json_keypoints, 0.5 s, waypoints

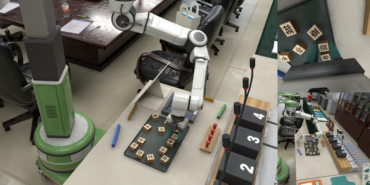R 605 -330 30, 0 0 -100, 85 -53 0, 39. Base. Camera 429 -1313 1042, -1 80 -61, 100 3 3
{"arm": {"points": [604.6, -330.6, 149.9, 579.6, -314.8, 30.0, 629.6, -346.0, 29.9]}, "base": [0.0, 0.0, 0.000]}

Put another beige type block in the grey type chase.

{"arm": {"points": [604.8, -330.6, 149.8, 588.2, -320.1, 29.8, 621.4, -340.8, 29.7]}}
